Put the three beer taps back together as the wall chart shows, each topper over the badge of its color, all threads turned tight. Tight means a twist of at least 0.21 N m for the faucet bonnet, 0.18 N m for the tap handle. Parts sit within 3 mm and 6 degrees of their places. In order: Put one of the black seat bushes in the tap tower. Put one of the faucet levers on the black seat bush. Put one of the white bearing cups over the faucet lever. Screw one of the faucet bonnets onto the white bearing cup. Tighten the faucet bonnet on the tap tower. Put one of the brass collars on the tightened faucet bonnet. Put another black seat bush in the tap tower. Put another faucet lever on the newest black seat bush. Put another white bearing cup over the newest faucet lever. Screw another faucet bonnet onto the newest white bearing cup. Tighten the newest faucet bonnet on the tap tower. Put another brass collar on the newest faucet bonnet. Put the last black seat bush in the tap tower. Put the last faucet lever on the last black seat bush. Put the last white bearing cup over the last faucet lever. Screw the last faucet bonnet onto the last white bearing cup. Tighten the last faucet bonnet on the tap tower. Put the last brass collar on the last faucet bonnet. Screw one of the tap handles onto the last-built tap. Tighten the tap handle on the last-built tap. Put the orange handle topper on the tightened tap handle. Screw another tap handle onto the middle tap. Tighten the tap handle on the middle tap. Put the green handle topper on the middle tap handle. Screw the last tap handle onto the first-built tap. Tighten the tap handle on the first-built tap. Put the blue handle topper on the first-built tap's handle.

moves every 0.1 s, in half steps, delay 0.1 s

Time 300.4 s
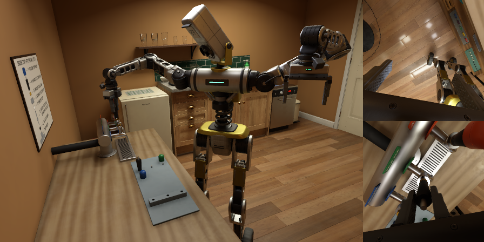C520 R395598575500600500555500584026e447532623 L602560445500600500409500541110e653517494

R499502497498618499500
R499502497500618500500e500486494
R499502497500620500500
R499502497500620500500
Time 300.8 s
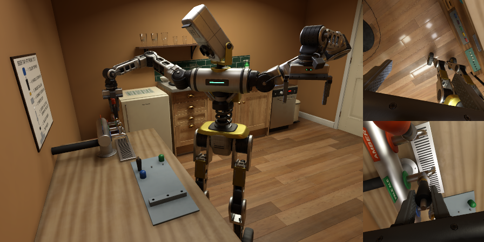C520 R395598575500600500600500510026e448528622 L602560445500600500409500541110e653517494

R499502497500618500500
R499502497500618500500e501484492
R499502497500620500500
R499502497499620502500
